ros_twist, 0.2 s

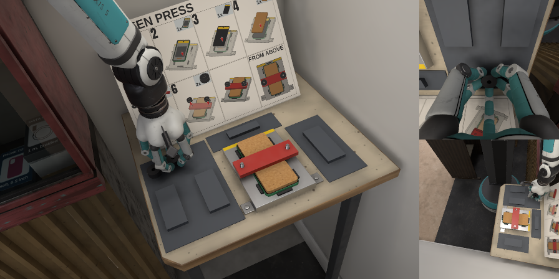R 431 320 22, 0 0 -100, -59 81 0, 26, tips 0 -21 146, 19 -7 146, 12 17 146, -12 18 146, -19 -6 146. Camera 423 -204 575, 13 69 -71, 92 -35 -17

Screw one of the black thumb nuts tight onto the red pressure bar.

twist: {linear: {x: 0.000, y: 0.000, z: 0.000}, angular: {x: 0.00, y: 0.00, z: 0.00}}
gripper: {position: 0.011}
thumb: {thumb_x: 0.000, thumb_y: 0.000, thumb_z: 0.000}
index: {index_x: 0.000, index_y: 0.000, index_z: 0.000}
middle: {middle_x: 0.000, middle_y: 0.000, middle_z: 0.000}
ring: {ring_x: 0.000, ring_y: 0.000, ring_z: 0.000}
little: {little_x: 0.000, little_y: 0.000, little_z: 0.000}
